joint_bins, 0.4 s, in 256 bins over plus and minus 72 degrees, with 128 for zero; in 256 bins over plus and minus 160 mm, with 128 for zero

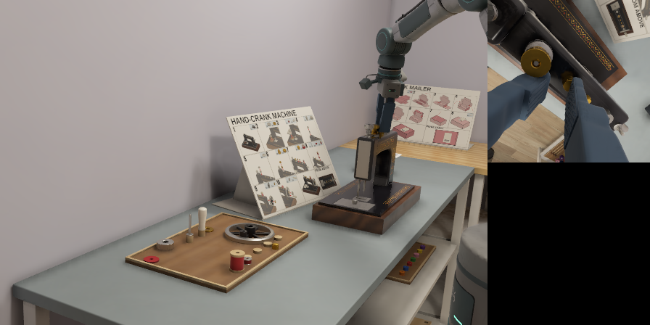R joints 65 30 86 -3 56 109, 282 -579 249, 2 -15 -99, 12 -98 15, 22. Torso joints 167. Base. Camera 497 1157 521, 10 -97 -23, -99 -11 5

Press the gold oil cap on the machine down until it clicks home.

128 129 128 128 127 128 64 128 128 128 128
